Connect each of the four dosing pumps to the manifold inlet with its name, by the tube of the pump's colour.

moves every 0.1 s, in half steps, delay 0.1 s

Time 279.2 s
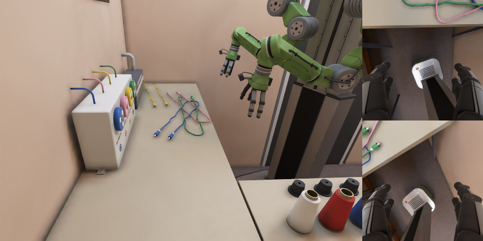C528 R579588586477597490534517592126t518426647i518574647m482574647r482426647e633548529 L579588451488599512502488599126t518574647i518426647m482426647r482574647e659553443

hold
R501500498
Re498512503 Le498498499
Rt500501500i500499500m500499500r500501500 L503498499
R489496491501494503500t500507500i500494500m500494500r500506500
R471492474501484505500t500512500i500488500m500488500r500512500
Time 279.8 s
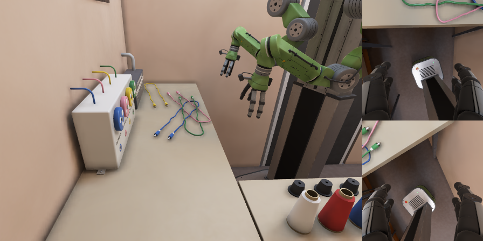C528 R579588586477597490534517592126t518426647i518573647m482573647r482427647e633549529 L579588451488599512502488599126t518574647i518426647m482426647r482574647e659553443

R453490457504476509500t500511500i500489500m500489500r500511500
R439488446505470512500t500509499i500489499m500489499r500511499
R431486439505466515500t500506500i500489500m500489500r500511500
R431484435505464515500t500505500i500489500m500489500r500511500
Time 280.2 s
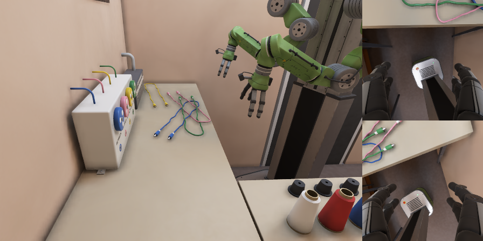C528 R570586578473596489518516597105t518439647i518560647m482560647r482440647e634550529 L579587451488599512502488599126t518574647i518426647m482426647r482574647e659553443

R433486431505466515500t500505500i500488500m500488500r500512500
R437486429506466517500t500507500i500489500m500489500r500511500
R502498501500500500500t500508500i500489500m500489500r500511500
R529504530t500508500i500488500m500488500r500512500
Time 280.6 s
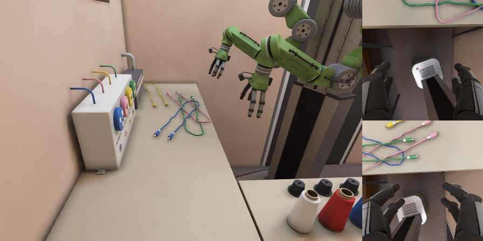C528 R555583563467593486491512599084t518447647i518547647m482547647r482453647e636551531 L579587451488599512502488599126t518574647i518426647m482426647r482574647e659553443

Rt500509500i500488500m500488500r500512500
Rt500509500i500488500m500488500r500512500
Rt500509500i500488500m500488500r500512500
Rt500511500i500488500m500488500r500512500
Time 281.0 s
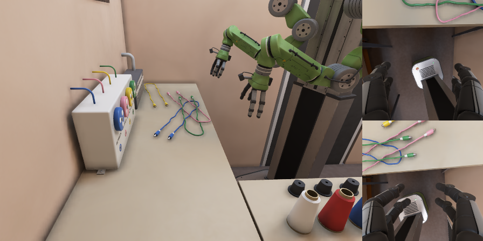C528 R558584567469594486498513599060t518457647i518533647m482533647r482467647e635550531 L579587451488599512502488599126t518574647i518426647m482426647r482574647e659553443

Rt500512500i500494500m500494500r500506500
Rt500512500i500494500m500494500r500506500
Rt500512500
Rt500507498i500487496m500487496r500513496
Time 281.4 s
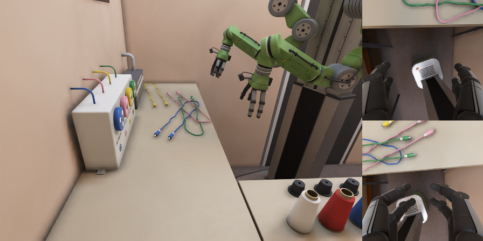C528 R558584567469594486498513599036t518471647i518523647m482523647r482477647e635550531 L579587451488599512502488599126t518574647i518426647m482426647r482574647e659553443

Rt500501500i500499500m500499500r500501500
Rt500501500i500498500m500498500r500502500
Rt500515495i500483493m500483493r500517493
Rt500502500i500501500m500501500r500499500e500498500 Le496510500
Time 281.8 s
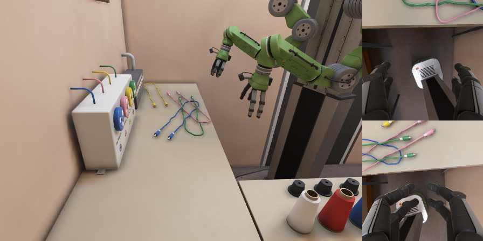C528 R558584567469594487498513599023t518477646i518517646m482517646r482483646e635550531 L579587451488599512502488599126t518574647i518426647m482426647r482574647e659553443

Rt500500501i500505501m500505501r500495501 Lt500499500i500501500m500501500r500499500
R488498493501496503500t500494503i500512504m500512504r500488504 L502496492500498500500t500494500i500506500m500506500r500494500
R463494483501492505500 L500492479499494502500t500488500i500512500m500512500r500488500
R437494473503486506500 L500488468499490502500t500489500i500512500m500512500r500488500
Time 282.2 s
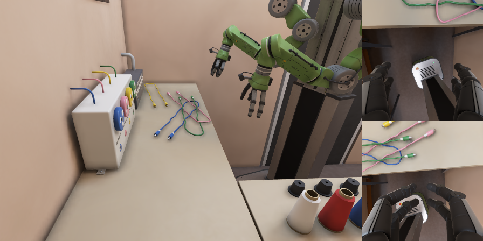C528 R557584567468594486496513599021t518481646i518517646m482517646r482483646e635550531 L579587451488599512501488599126t518572647i518428647m482428647r482572647e658554443

R417492464504480509500 L498484460499488502500t500491500i500511500m500511500r500489500
R410490455506476510500 L498484452498486503500t500494500i500511500m500511500r500489500
R411488446506474513500e450514522 L497482445498484503500t500495500i500511500m500511500r500489500e505478499
R419486432507472516500e455516513 L498478439498482503500t500495500i500511500m500511500r500489500
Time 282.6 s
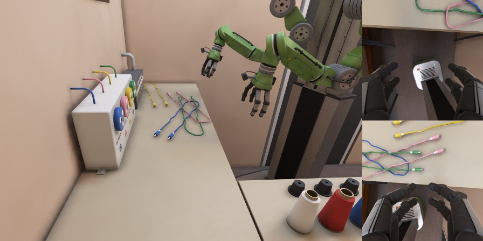C528 R541582559465593485482510598024t518480647i518520646m482520647r482480647e627551537 L579584442485598510493489599101t518559647i518443647m482443647r482557647e659553443

R432484421507470516500e467510504 L501478438498482503500t500493500i500511500m500511500r500489500
R450484411509470517500 L503480439497482505500t500492500i500511500m500511500r500489500
R466484399508470518500 L503480439495482504500t500491500i500512500m500512500r500488500
R478484395510468519500 L505480440496482502500t500491500i500512500m500512500r500488500
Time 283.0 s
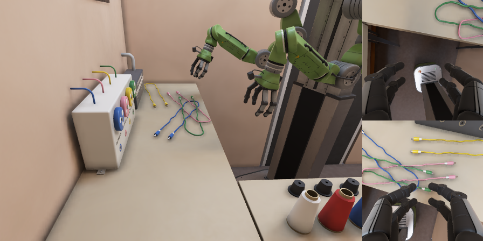C528 R525580543460590482461501592024t518480647i518520647m482520647r482480647e620554538 L578580429481598507480489597080t518551647i518456647m482456647r482544647e658550442

R485484394511468518500 L509480441496480502500t500491500i500512500m500512500r500488500
R496482396511468518500 L513480441494480503500t500492500i500512500m500512500r500488500
R508484398510468519500 L515480442494480503500t500490500i500513500m500513500r500488500
R524482403511468520500 L520482442495480501500t500488500i500507500m500507500r500493500
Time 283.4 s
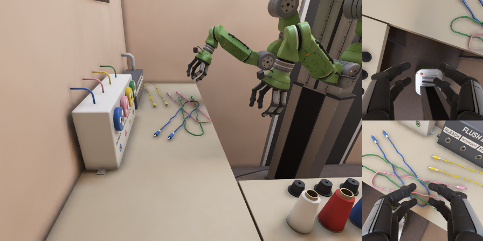C528 R521576520453586479442487580024t518480647i518520647m482520647r482480647e620555536 L579576416479598501466491594055t518540647i518470647m482470647r482530647e657548441

R502498501500500500500 L502498501500500500500t500488500i500506500m500506500r500494500
L494506527t500487500i500504500m500504500r500496500
Lt500498499i500506499m500506499r500494499
R501500503 Lt500497499i500507498m500507498r500492498
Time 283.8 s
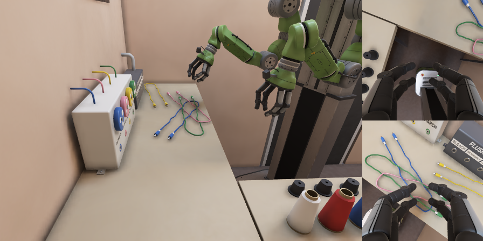C528 R521575514451584478437483576024t518480647i518520647m482520647r482480647e621555535 L580575412478598500463492593032t518526647i518478647m482478647r482522647e657548441

Lt500498499r500494498
Lt500496499i500505498m500505498r500495498
R504498500514476508500 Lt500488496i500516494m500516494r500485494
R502498501535440516500 Lt500497501i500495502m500495502r500505502
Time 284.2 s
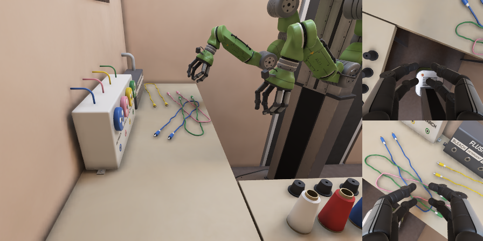C528 R521575514451584478437483576024t518480647i518520647m482520647r482480647e621555535 L580575412478598499463492593022t518522646i518485645m482485645r482515645e657548441

R502500501548416521500 Lt500495499i500504499m500504499r500496499
R502500501553410524500 Lt500504503i500488504m500488504r500512504
R502498501553410524500 Lt500503501
R502498501553408524500
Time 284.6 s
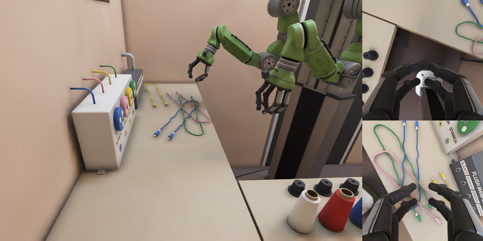C528 R521575514451584478414456524024t518480647i518520647m482520647r482480647e621557535 L580575412478598499463492593013t518517645i518488645m482488645r482512645e657548441

R502498501553408524500e489516498 Le500498500
R503500499553410524500 Lr500501500
R503498499553408524500
R502498501553408524500
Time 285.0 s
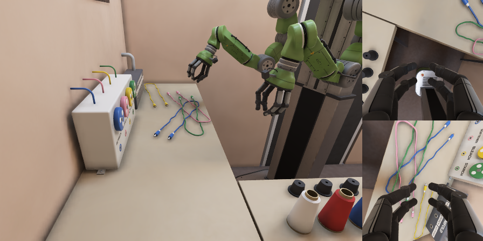C528 R521575514451584478433447449024t518480647i518520647m482520647r482480647e619560535 L580575412478598499463492593024t518520646i518480647m482480647r482520647e657548441

R502500501553410524500
R502500501553410524500
R502498501553408524500
R502498501553410524500
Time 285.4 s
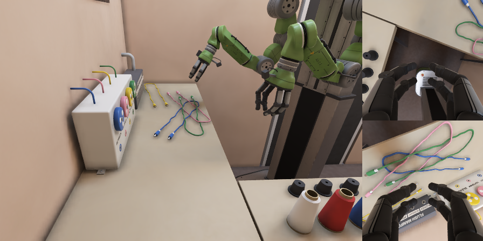C528 R521575514451584478494471405024t518480647i518520647m482520647r482480647e618562535 L580575412478598499463492593024t518520646i518480647m482480647r482520646e657548441

R502498501538434518500
R503500499518470508500
hold
hold
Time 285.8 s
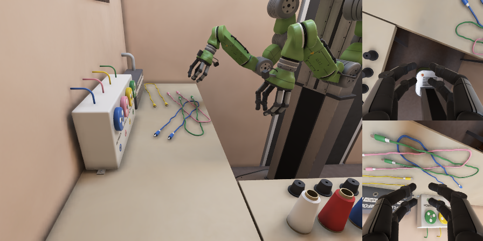C528 R521575514451584478540499408024t518480647i518520647m482520647r482480647e617563535 L580575412478598499463492593024t518520646i518480647m482480647r482520646e657548441

R502498501500500500500
hold
B501499499
B507496495
B517490487
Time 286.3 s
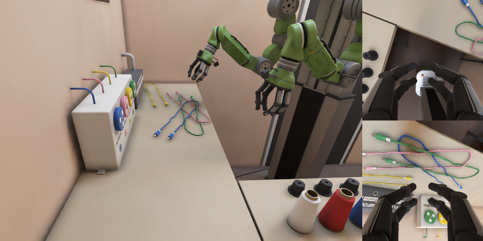C528 R521575515451584478541500409024t518480647i518520647m482520647r482480647e617563535 L580575413478598500463492593024t518520646i518480647m482480647r482520646e657548441

B528483479
B538476471
R487508506499500497500 B546471466
R490506506 B551468462
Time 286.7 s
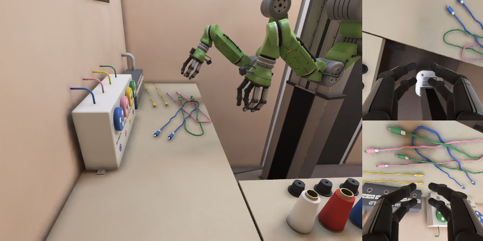C528 R509575528449584482534500406024t518480647i518520647m482520647r482480647e607563541 L560574422477597501470492595024t518520646i518480647m482480647r482520646e641548444

B552468461
B551468461
B547470463
B541474468
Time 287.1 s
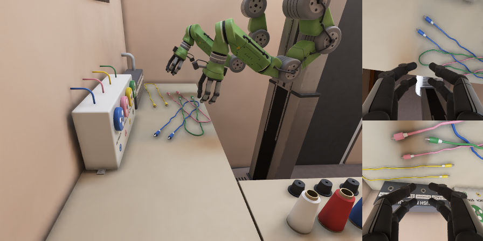C528 R486576553448585488523500403024t518480647i518520647m482520647r482480647e587563553 L524575441479598504481492598024t518520646i518480647m482480647r482520646e610548454

B532480475
B523486482
B512493491
hold
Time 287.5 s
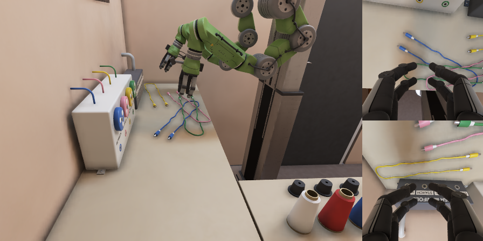C528 R476576568447585491517499401024t518480647i518520647m482520647r482480647e575563563 L507575455479598505488493599024t518520646i518480647m482480647r482520646e590548462

hold
hold
hold
hold
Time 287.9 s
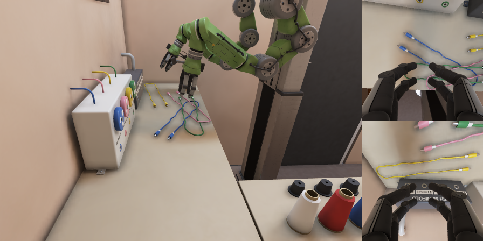C528 R477575568447584491516500401024t518480647i518520647m482520647r482480647e574563564 L508574454478597505488492599024t518520646i518480647m482480647r482520646e589548463

hold
hold
hold
hold
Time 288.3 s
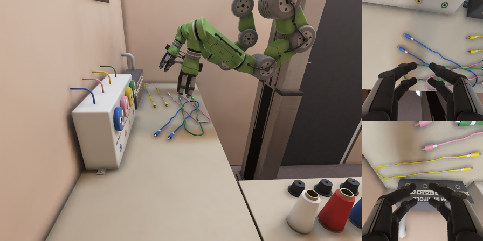C528 R476576569447585491516500401024t518480647i518520647m482520647r482480647e574563564 L506575455479598505488492599024t518520646i518480647m482480647r482520646e588548463

hold
R503504499 L503504499
R500520500e498518499 L500520500e498518499
R500536500e500536500 L499536502e498536499
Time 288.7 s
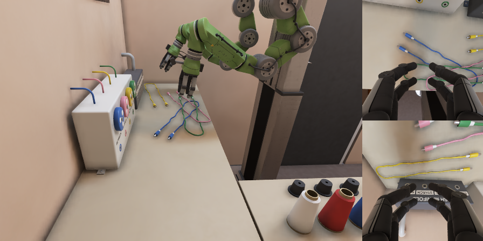C528 R476576568447584491516500401024t518480647i518520647m482520647r482480647e574563564 L507575454478598505488492599024t518520646i518480647m482480647r482520646e589548463

R500546500e500544500 L502546501e500546500
R502548501e503544499 L503548499e502546501
R504546500e503544499 L503546499e500546500
R503536499e497542501 L503536499e498540499
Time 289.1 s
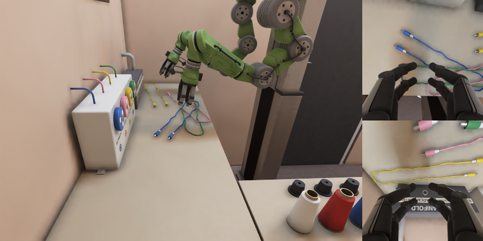C528 R476585568447584491516500401024t518480647i518520647m482520647r482480647e575572564 L507585455479598505488492599024t518520646i518480647m482480647r482520646e589557463

R503518499e493532500 L502518501e496526500
hold
hold
L503500499
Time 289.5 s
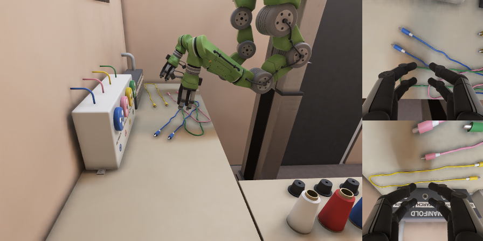C528 R476590568447584491516500401024t518480647i518520647m482520647r482480647e574578564 L507589455479598505488492599024t518520646i518480647m482480647r482520646e588563463

hold
hold
R499502490499494502500 L492498486500496500500
R495506476499486506500 L479494465500492500500
R492508463498478511500 L465492441499488502500e461486487
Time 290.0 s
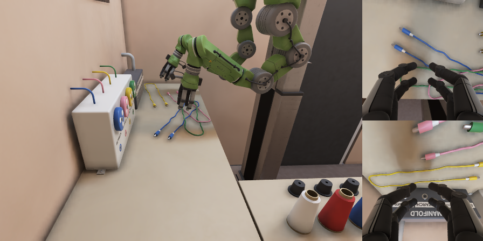C528 R476590567447584490518500402024t518480647i518520647m482520647r482480647e574578564 L506590454479598505487492599024t518520646i518480647m482480647r482520646e588563462

R490508453496470514500 L453490422496482502500e451480481
R491508451495466513500 L455488409496478502500
R492506454496464511500 L465486401496476502500
R493502461494464510500 L483488398496474502500
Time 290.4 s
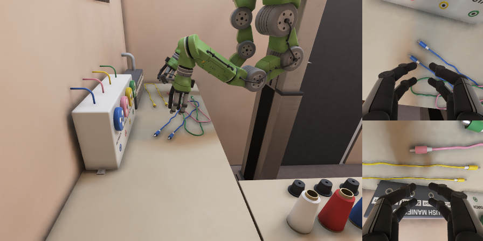C528 R474592559443580479535500406024t518480647i518520647m482520647r482480647e576580563 L498588440478598502477493597024t518520646i518480647m482480647r482520646e577559458

R494502466492462509500 L507492396495472501500
R495500469493462508500 L530496397495472501500
R496498470496462507500 L545498402495472501500
R495498472494462506500 L554498407495472501500
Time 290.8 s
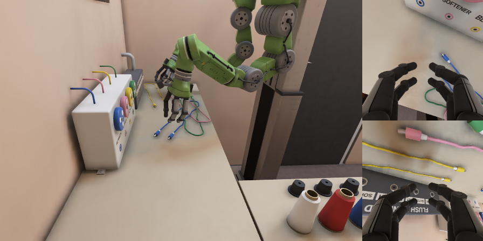C528 R472593550446574460559500419024t518480647i518520647m482520647r482480647e573580564 L496586418478597495459495591024t518520646i518480647m482480647r482520646e573558452

R494500474493462505500 L558498409495472501500
R493500473493462505500 L561498411494472499500
R492498474493464505500 L563496412495472497500
R493498475493464505500 L562496413497472498500
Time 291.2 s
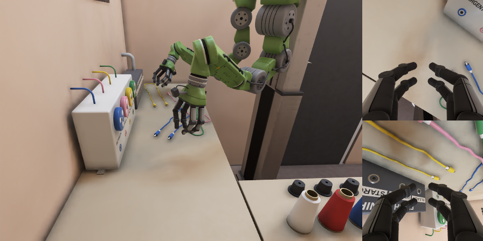C528 R471593543457570443579500439024t518480647i518520647m482520647r482480647e566579566 L507586397478597488441497580024t518520646i518480647m482480647r482520646e575558448

R494500474493462505500 L559494414497474498500
R492504470491462504500 L553494424495478497500
R491508467491462504500 L544494440494482499500
R490514466489464503500 L528496463496488500500
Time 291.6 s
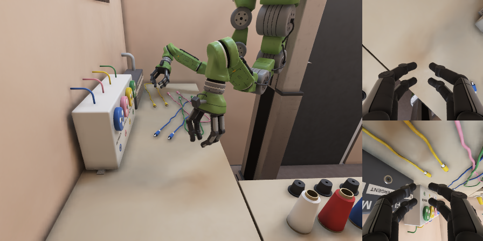C528 R469593537473565429593500464024t518480647i518520647m482520647r482480647e557577567 L520585378483597482426499567024t518520646i518480647m482480647r482520646e576557442

R489518463489464503500 L512498486
R488524461487464502500
R486528460488466500500
R489528463488470500500
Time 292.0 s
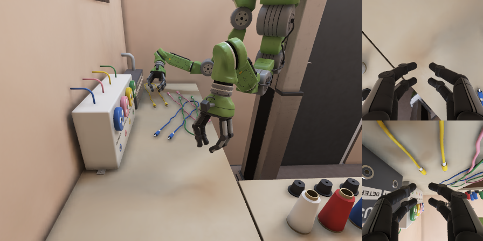C528 R467597527495558418600500494024t518480647i518520647m482520647r482480647e545573568 L525585371484597479421501562024t518520646i518480647m482480647r482520646e576557441

R490524469490478501500
R496516479495486501500
hold
R502498501500500500500
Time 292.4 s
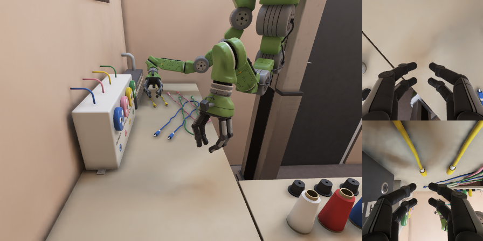C528 R465602521510552415599500512024t518480647i518520647m482520647r482480647e535568567 L525585371485596479421501562024t518520646i518480647m482480647r482520646e576557441

hold
hold
R502500501
hold
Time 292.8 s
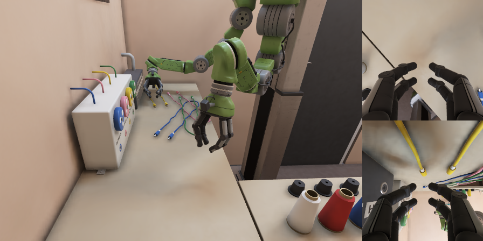C528 R465602520511551415599500513024t518480647i518520647m482520647r482480647e535568567 L525585371485596479421501562024t518520646i518480647m482480647r482520646e576557441

R503498502
R503498502
hold
hold
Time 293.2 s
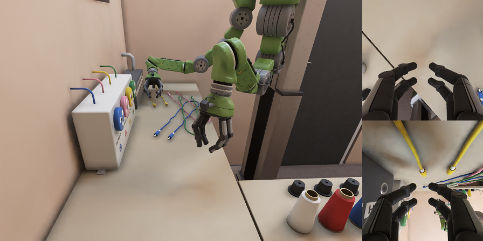C528 R465602520511552415599500512024t518480647i518520647m482520647r482480647e535568567 L525585371485596479421501562024t518520646i518480647m482480647r482520646e576557441

R502500501t500501500 L501498503
R502514497i500499500m500499500r500501500
R502528492t500511496i500484494m500484494r500516494
R502536492502502501500t500502500i500498500m500498500r500502500
R501538494t500508497i500489496m500489496r500511496
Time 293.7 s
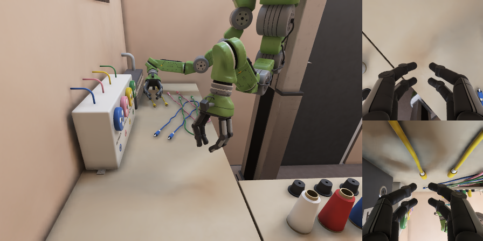C528 R465605519511551415599500513018t518483646i518517646m482517646r482483646e535569566 L525585371485596479421501562024t518520646i518480647m482480647r482520646e576557441

R502532497t500517492i500477488m500477488r500523488
R502522501t500498501i500504502m500504502r500496502
R503512502t500492504
Rt500489505
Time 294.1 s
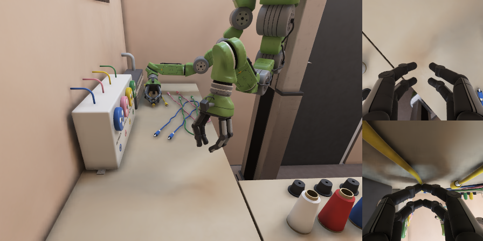C528 R464612518510552415599501512000t518492643i518505642m482506642r482494642e535569566 L525585371485596479421501562024t518520646i518480647m482480647r482520646e576557441

Rt500493503r500495502
hold
Rt500502500i500500501m500498500r500502500
R503502495t500506500i500497501m500495500r500505500
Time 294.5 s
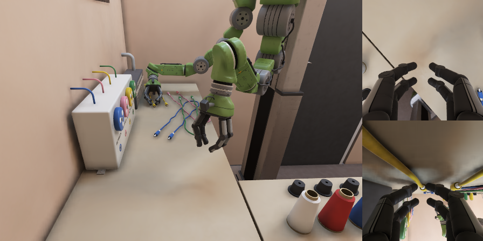C528 R464613518510552415599501512015t518483647i518514646m482516647r482484647e535569566 L525585371485596479421501562024t518520646i518480647m482480647r482520646e576557441

R503502490
Rt500506500i500497501m500495500r500505500
R505504496t501506500i500496501m500495500r500505500
R504504498t501501499i500501500m500495500r500505500
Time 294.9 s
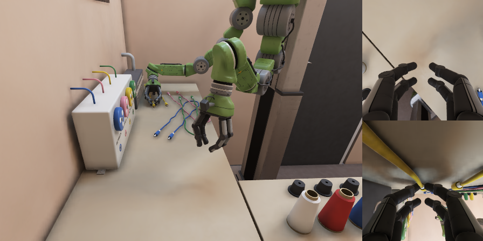C528 R464613517510552415599501512007t518488647i518511646m482512647r482489647e535569565 L525585372485596479421501562024t518520646i518480647m482480647r482520646e576557441

Rm500495500r500505500
Rt500504498i500498499m500499499r500501499
Rt500512496i500486495m500489494r500512494
Rt500520492i500475489m500478487r500523487
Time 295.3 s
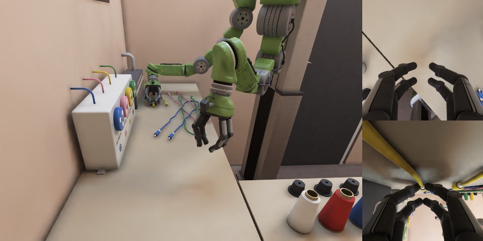C528 R464613517510552415599501512006t518489647i518511646m482507647r482493647e535570565 L525585371485596479421501562024t518520646i518480647m482480647r482520646e576557441

R504502500t500525486i500467481m500471481r500529481
R504494500m500472482r500528482
R503484499t500523487
R502460501t500520489i500471484m500476486r500524486
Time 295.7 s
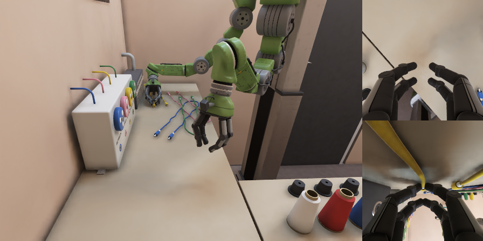C528 R465612517510552415599500512002t518492646i518511646m482505645r482496645e535570565 L525585371485596479421501562024t518520646i518480647m482480647r482520646e576557441

R502440501500502500500t500514493i500480490m500484492r500515492
R503428502500512500500t500511495i500484493m500488495r500511495
R504424500500524500500t500513494i500480492m500485493r500514493
R507446500501532498500t500512494i500482492m500486493r500513493
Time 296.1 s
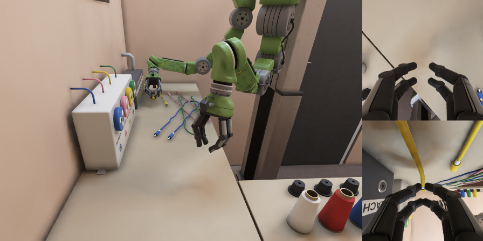C528 R465599517504553415600500505003t518492647i518511646m482506645r482495645e538570565 L525585371485596479421501562024t518520646i518480647m482480647r482520646e576557441

R507472500501536498500t500515493i500479490m500483491r500516491
R505490499500538500500t500517491i500476488m500480489r500519489
R505498499500538500500t500519490i500473486m500477487r500522487
R505500499500538500500t500521488i500470483m500475485r500525485
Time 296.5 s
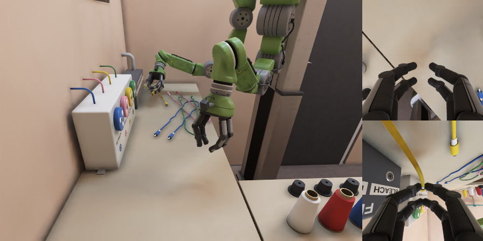C528 R465594516482554418598500478003t518492647i518511647m482506645r482495645e550576564 L525585371485596479421501562024t518520646i518480647m482480647r482520646e576557441

R505500499500538500500t500523487i500467481m500472483r500527483
R507500500502538501500
R507500500502538501500
R506500497501538498500i500468481m500473483
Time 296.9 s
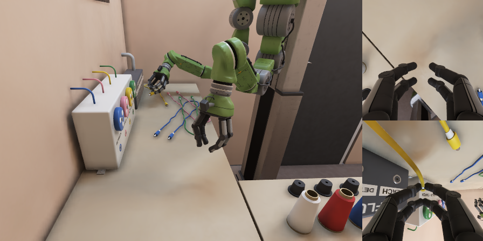C528 R465594516459555427587500451002t518492647i518511647m482505645r482495645e563580562 L525585371485596479421501562024t518520646i518480647m482480647r482520646e576557441

R504500498501538498500
R504500498501540498500
R505500499501540498500
R507500500502538501500
